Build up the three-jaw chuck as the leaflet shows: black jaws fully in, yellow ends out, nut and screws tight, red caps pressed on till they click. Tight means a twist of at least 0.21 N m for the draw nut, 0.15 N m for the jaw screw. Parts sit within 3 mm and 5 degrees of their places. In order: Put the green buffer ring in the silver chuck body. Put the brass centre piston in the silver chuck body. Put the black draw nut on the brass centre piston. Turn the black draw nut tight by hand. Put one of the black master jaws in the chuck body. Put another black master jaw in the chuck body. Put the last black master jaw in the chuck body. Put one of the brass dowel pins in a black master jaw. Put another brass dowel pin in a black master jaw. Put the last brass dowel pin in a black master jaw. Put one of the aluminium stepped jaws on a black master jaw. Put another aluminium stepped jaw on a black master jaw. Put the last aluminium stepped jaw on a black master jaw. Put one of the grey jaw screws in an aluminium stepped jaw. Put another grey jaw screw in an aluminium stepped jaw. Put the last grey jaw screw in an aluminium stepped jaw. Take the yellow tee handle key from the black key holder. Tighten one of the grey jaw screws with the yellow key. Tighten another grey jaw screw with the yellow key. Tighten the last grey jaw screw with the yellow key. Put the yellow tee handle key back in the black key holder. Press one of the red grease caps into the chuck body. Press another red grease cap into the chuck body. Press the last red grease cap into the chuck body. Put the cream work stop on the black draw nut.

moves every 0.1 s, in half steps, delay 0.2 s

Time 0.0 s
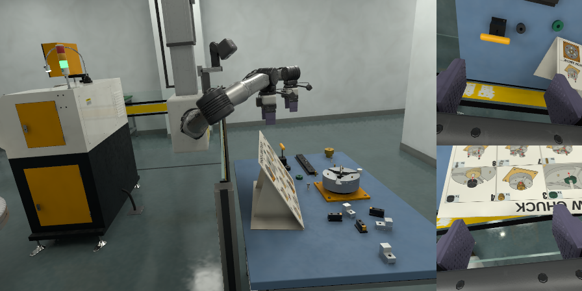C517 R547570552500600500501500400094e495539491 L588575628500600500500500400094e553541700

hold
R500496500 L500496500
R500484500e500484500 L500484500e500484500
R500470500e500468500 L500470500e500468500
R502456499e500458500 L502456499e500456500
R500448500e501454502 L500448500e499454498
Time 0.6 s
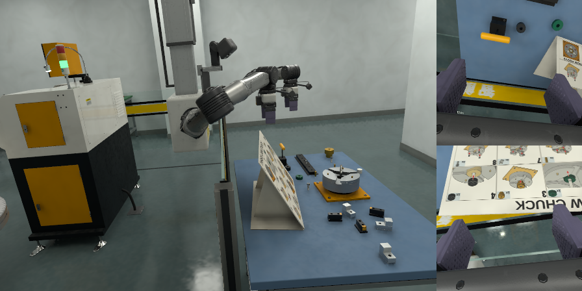C517 R547567552500600500501500400094e494535491 L588572628500600500500500400094e553537700

R500448500e501454502 L500446500e499454498
R500456500e500456500 L500454500e500456500
R500458500e500456500 L500458500e500456500
R500456500e500456500 L500458500e500456500
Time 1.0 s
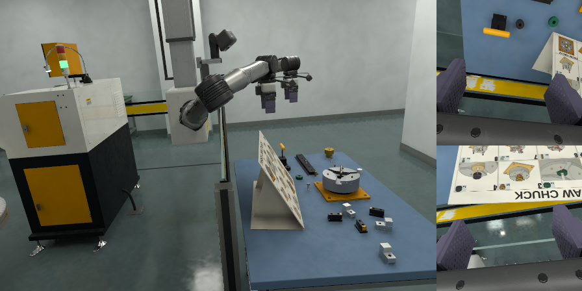C517 R547556552500600500500500400094e495526491 L588561628500600500501500400094e553527700

R500456500e500458500 L500458500e500458500
R500460500e500460500 L500460500e500460500
R500462500e500460500 L500460500e500460500
R500464500e499460498 L500464500e501460502
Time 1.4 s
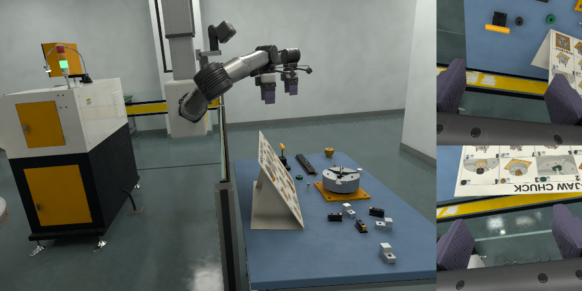C517 R547547552500600500500500400094e495517491 L588552628500600500501500400094e553518700

R500474500e499466498 L500474500e503466503
hold
L500498500
hold
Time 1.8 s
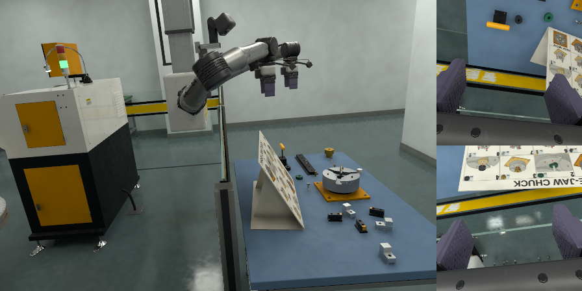C517 R547542552500600500501500400094e495511491 L588547628500600500500500400094e553512700

R500496500
hold
hold
B500500496
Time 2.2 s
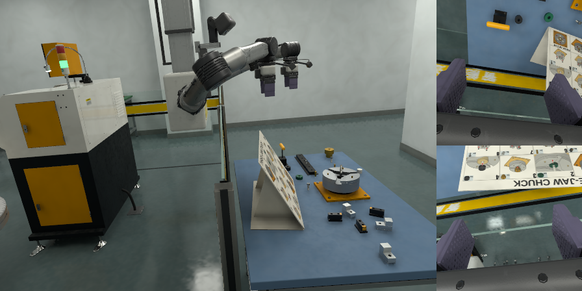C517 R547542552500600500501500400094e495510491 L588547628500600500500500400094e553512700

B499500488
L500500500 B499500479
B499500471
B498500463
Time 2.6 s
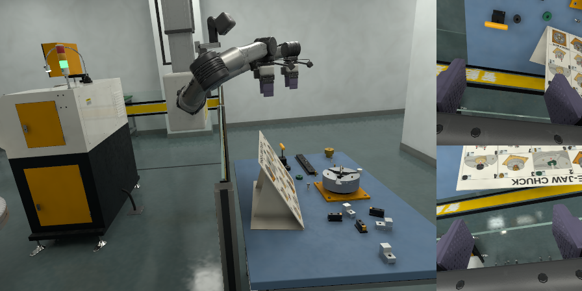C517 R545542550500600500498500400094e492510490 L588547625500600500498500400094e554512699

B497500455
B497500447
B497500441
B497499435
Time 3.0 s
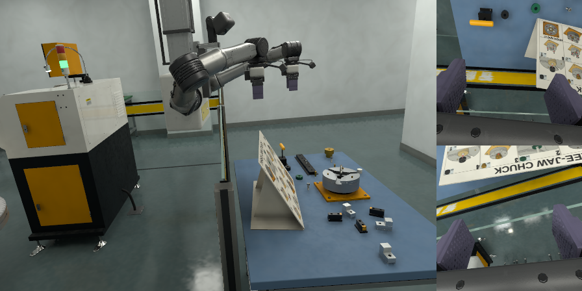C517 R534542540500600500487500401094e476510487 L585547609500600500487500401094e560512688

B496499430
B495499425
B495498421
B496498419
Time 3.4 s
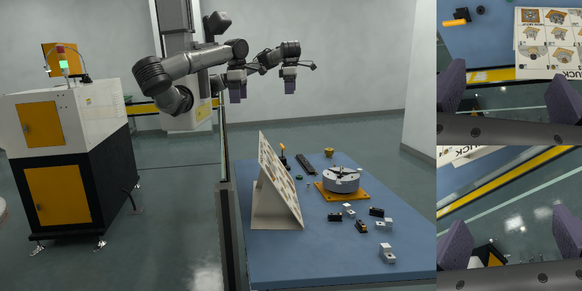C517 R510542524500600500465500406094e438510487 L575547581500600500465500406094e568512661

B496498417
B495498415
B495498415
B496497416
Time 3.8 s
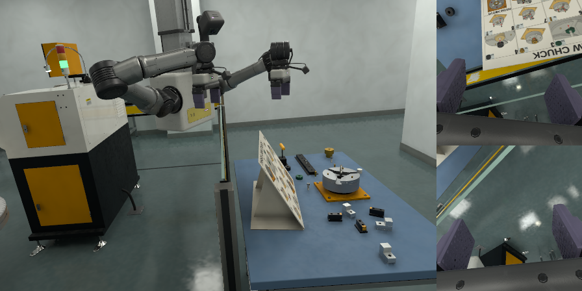C517 R479542514500600500443500418094e401510494 L557547552500600500443500418094e569512632

B497496418
B496497420
B496497424
B497497428
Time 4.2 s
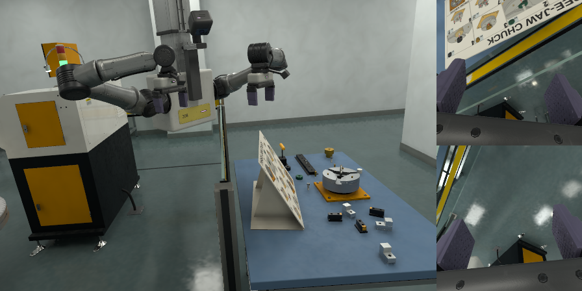C517 R451541510500600500427500432094e375510506 L535547531500600500427500432094e566512610

B498497433
B499497439
B499497446
B498498453
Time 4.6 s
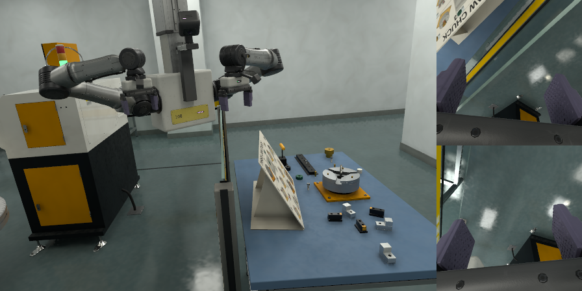C517 R424542512500600500414500449094e348510525 L510547516500600500414500449094e556512585

B498498460
B499498467
B500499476
B500500485
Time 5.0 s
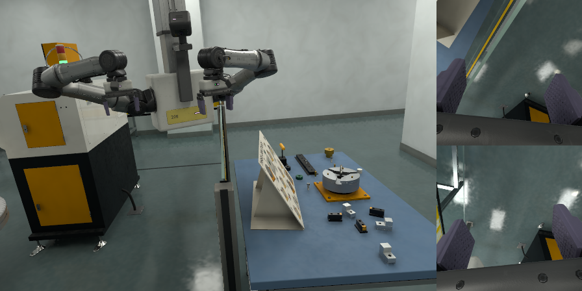C517 R407542517500600500408500461094e332510540 L493547509500600500408500461094e547512570

B500500493
hold
hold
hold
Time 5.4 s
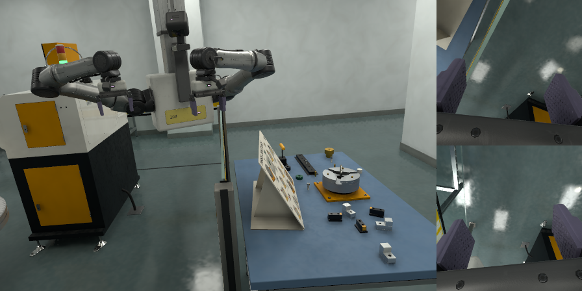C517 R403542518500600500407500464094e327510546 L488547507500600500407500464094e544512565

hold
E505500
E522498
E549496
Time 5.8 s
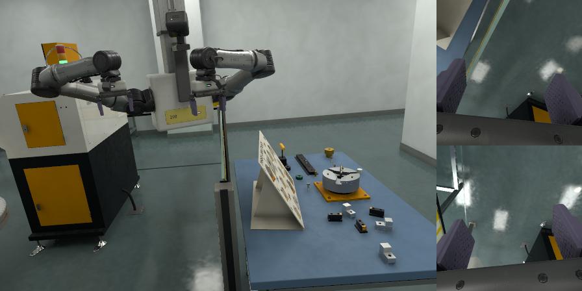C517 R403542518500600500407500464094e327510546 L488547507500600500407500464094e544512565

E580493
E610491
E635489
E653488
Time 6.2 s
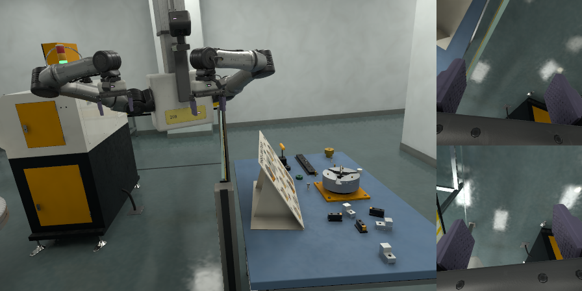C517 R403542518500600500407500464094e327510546 L488547506500600500407500464094e544512565

E662487
E663487
E656488
E639489
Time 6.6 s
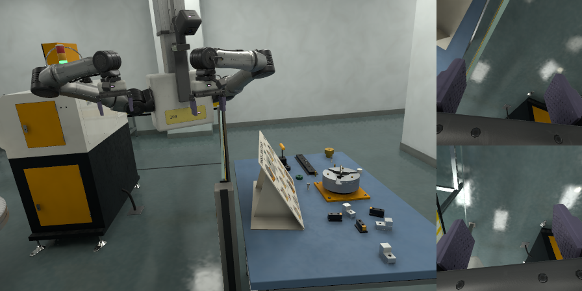C517 R403542518500600500407500464094e327510546 L488547506500600500407500464094e544512565

E616491
E586493
E552496
hold
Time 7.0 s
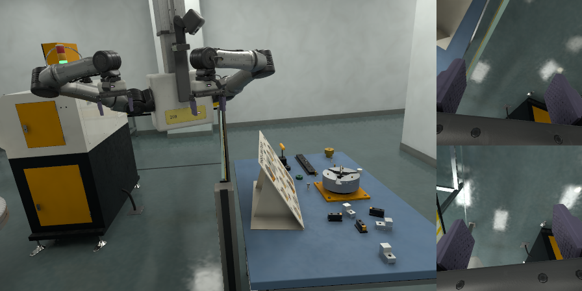C517 R403542518500600500407500464094e327510546 L488547506500600500407500464094e544512565

hold
hold
hold
hold
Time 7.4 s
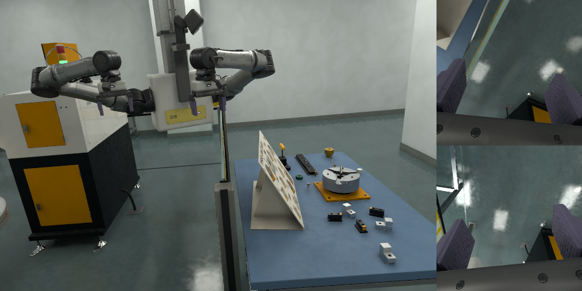C517 R403542518500600500407500464094e327510546 L488547506500600500407500464094e544512565

hold
L522512518500500500460
L545524537500500500460
L569538557500500500460
L583544569
L591548576502500500460e597524570
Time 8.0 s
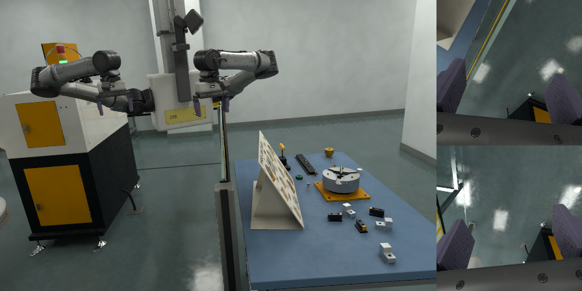C517 R402542518500600500407500464094e327510546 L494550512500600500407500464094e554515570

L591550576e591524576
L591550576e587530582
L593550576e581536585
L593550576500502500500e574534593
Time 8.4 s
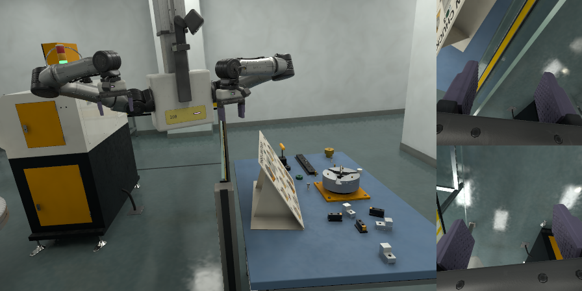C517 R403541518500600500407500464094e327510546 L513560527500600500407500464059e574521586

L593550576
L591548576
L591548576502500500500
L591550576
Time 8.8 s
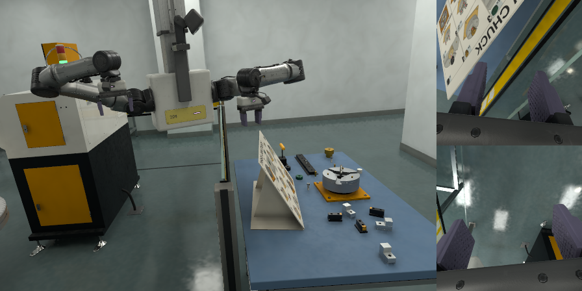C517 R403542518500600500407500464094e327510546 L530570541500600499406500465051e586526601

L591550576
L593550576e526532618
L591548576e516528616
L591548576e508526616
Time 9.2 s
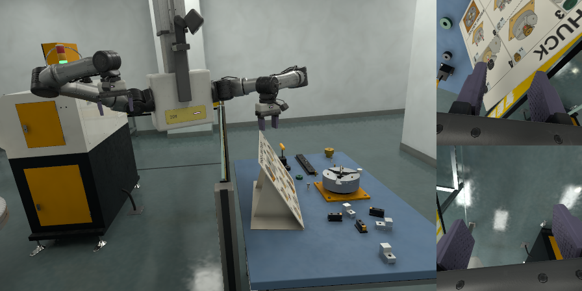C517 R402542518500600500407500464094e327510546 L552582559500600500406500465051e597537632

L591550576
L591554574
L585560569
L573578559500502500500
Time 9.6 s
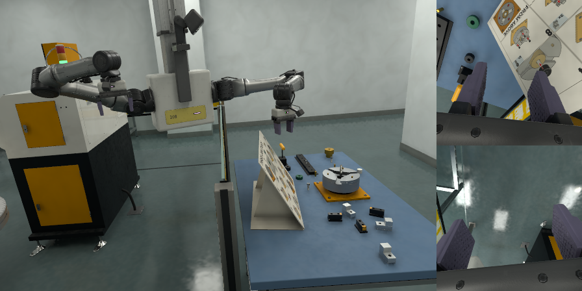C517 R403542518500600500407500464094e327510546 L569591573499600500406500465051e598541650

L557596547
L535614531
L516622514
L504624502
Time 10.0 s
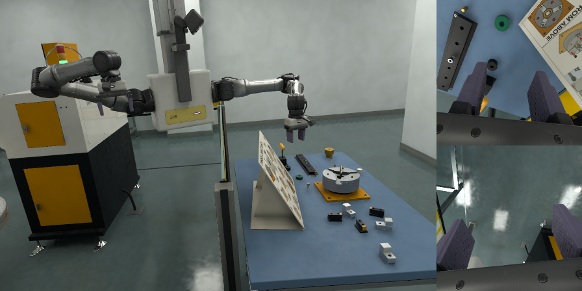C517 R403542518500600500407500464094e327510546 L585607586499600500406499466051e595546666

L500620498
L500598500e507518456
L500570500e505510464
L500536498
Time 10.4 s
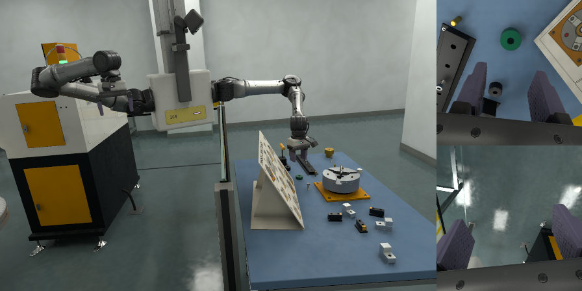C517 R402541518500600500407500464094e327510546 L587636588499600501406500466051e597551658

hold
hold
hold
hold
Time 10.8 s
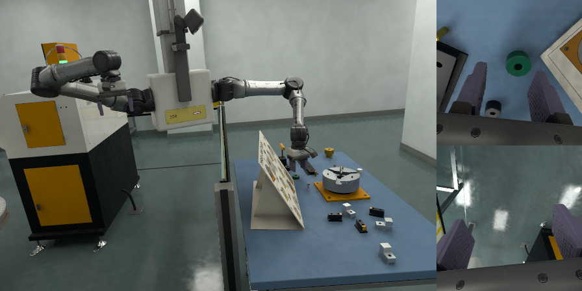C517 R402542518500600500407500464094e327510546 L587643588499600500406500466051e597551656

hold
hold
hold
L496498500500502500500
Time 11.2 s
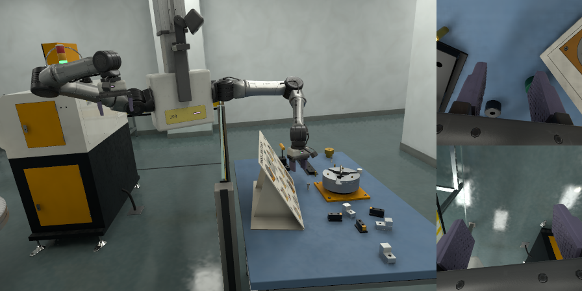C517 R402542518500600500407500464094e327510546 L587643588500600500406500466051e597551656

L482494510500516500500
L464488519500530500500
L452484527500540498500
L452486527500542498500
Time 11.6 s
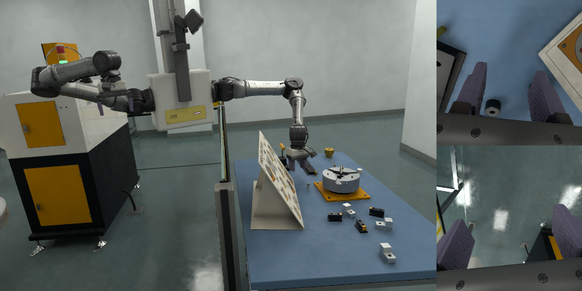C517 R403541518500600500407500464094e327510546 L586642589500600500404500471051e597551656

L466504519500532500500
L482520510502516500500
L492518502502506500500
L498508500
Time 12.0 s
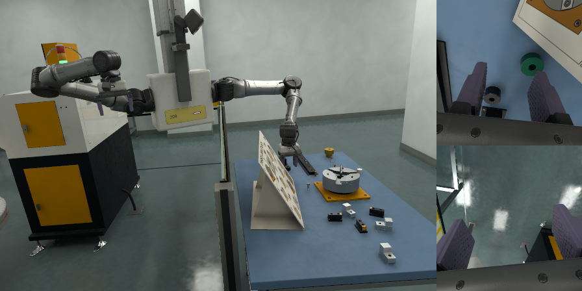C517 R402542518500600500407500464094e327510546 L577640594501600500400501497051e596551660

hold
hold
L484500508
L468500515498500502500
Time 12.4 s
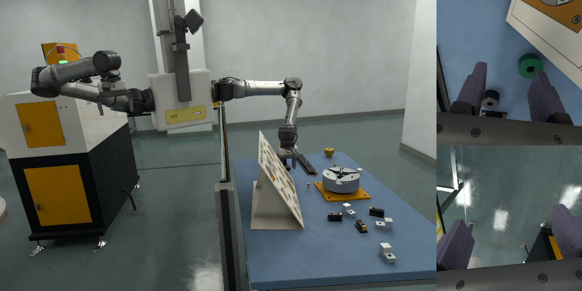C517 R403542518500600500407500464094e327510546 L576643595501600501400501500051e596552659

L462500519
L468500515
L482500508
L492500502
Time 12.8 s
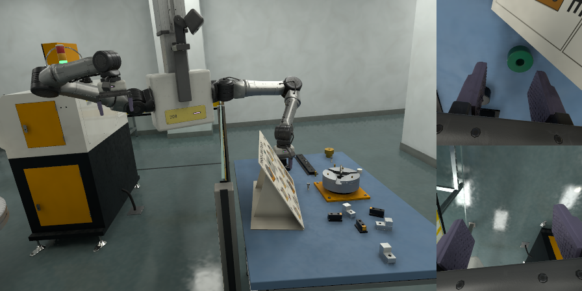C517 R402542518500600500407500464094e327510546 L570643598500600500400500500051e596552661

hold
hold
L500520492
L500540484
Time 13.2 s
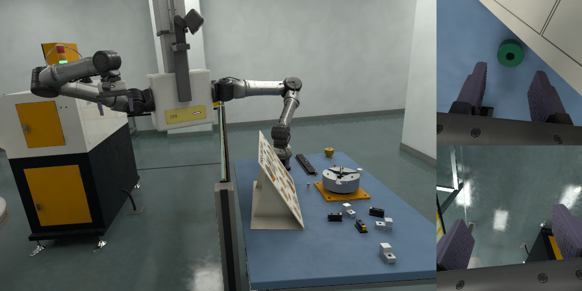C517 R403542518500600500407500464094e327510546 L568643598500600500400500500051e596552661

L500548484
L500540490
L500524498
hold
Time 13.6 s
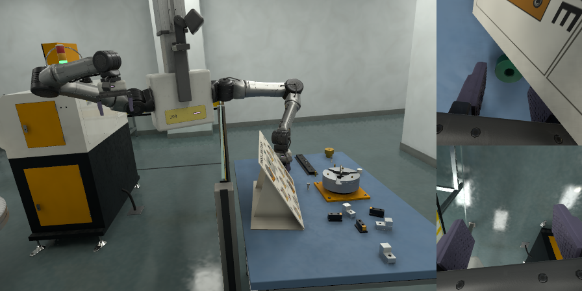C517 R402541518500600500407500464094e327510546 L568649596500600500400500500051e597555655

hold
L500500500
L500500500500500500460
L500500500500500500460
L500500500500500500460
hold
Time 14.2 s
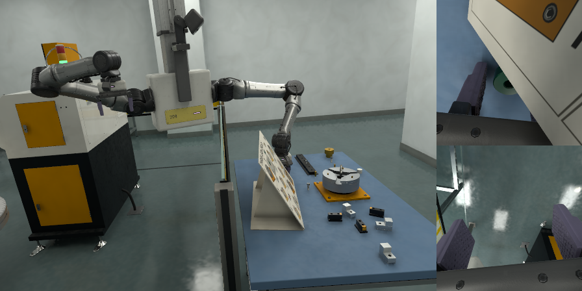C517 R403542518500600500407500464094e327510546 L568653595500600500400500500051e597556653

L500500500500500500460
hold
hold
hold
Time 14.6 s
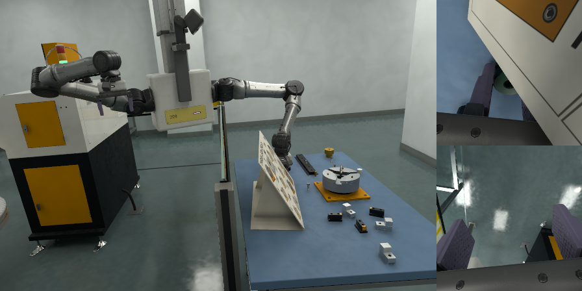C517 R403542518500600500407500464094e327510546 L568653595500600500400500500034e597556653

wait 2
L500470500
L502438498
L508410494
L516400486502500500500
L537406467
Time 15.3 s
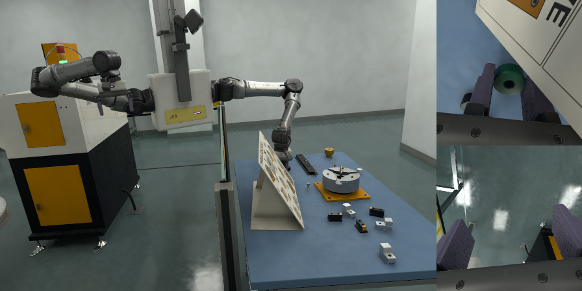C517 R402542518500600500407500464094e327510546 L568644595500600500400500500034e597554656

L559426445
L577448429e509486466
L585466419e509488446
L589476416e507492436
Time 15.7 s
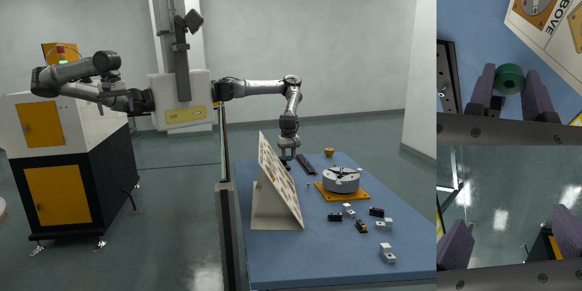C517 R402542518500600500407500464094e327510546 L578626587499600501400499500034e596549661

L591478416e505496430
L593478416e503492426
L593478416
L593478416
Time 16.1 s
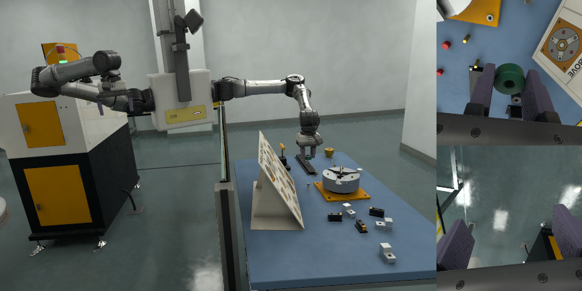C517 R402541518500600500407500464094e327510546 L597621569499600501400499500034e598547648

L587480417
L575484431
L559490447
L539510467
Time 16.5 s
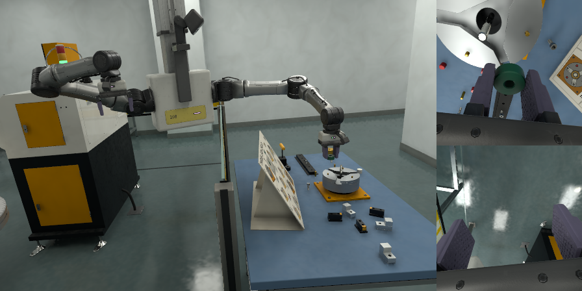C517 R403541518500600500407500464094e327510546 L617615550499600501400499500034e596547625

L518526482
L506522494
L502508500
hold
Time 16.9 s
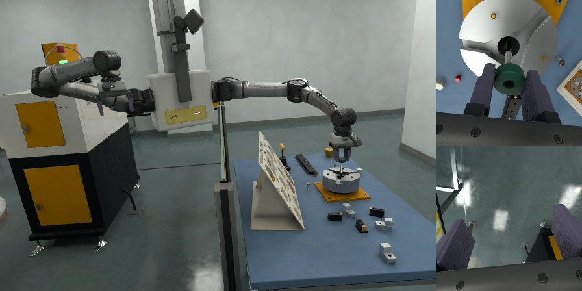C517 R402541518500600500407500464094e327510546 L622618545499600501400499500034e594549619

hold
hold
hold
L500500504
L500504504
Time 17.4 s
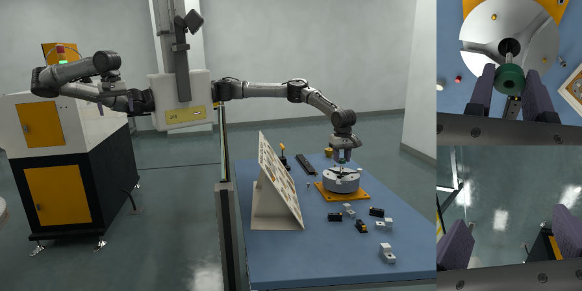C517 R402542518500600500407500464094e327510546 L623618545500600501400500500034e594550618

L500510502
L500512500e498498498
L500512500
L500510500
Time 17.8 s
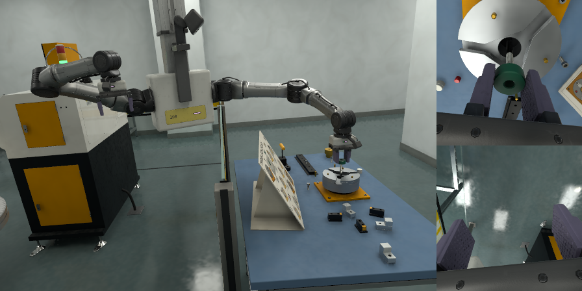C517 R403542518500600500407500464094e327510546 L623620546500600501400500500034e594550619

L498512500
L498510498
L500506500
hold
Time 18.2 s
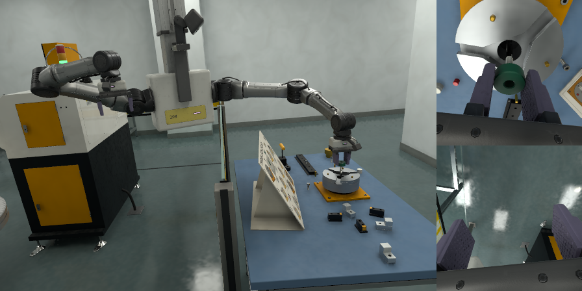C517 R403542518500600500407500464094e327510546 L622622546500600501400500500034e594550618

hold
hold
L500522500
L500544500
L498554500
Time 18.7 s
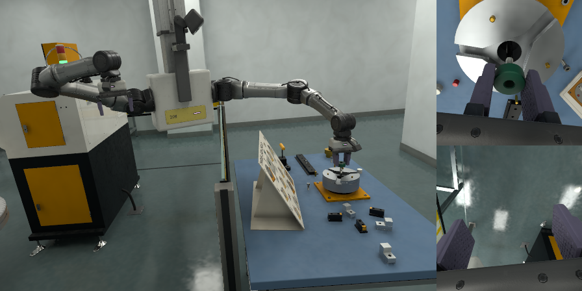C517 R403542518500600500407500464094e327510546 L623623546500600500400500500034e594551617

L500546500
L500528500
L500510500
hold
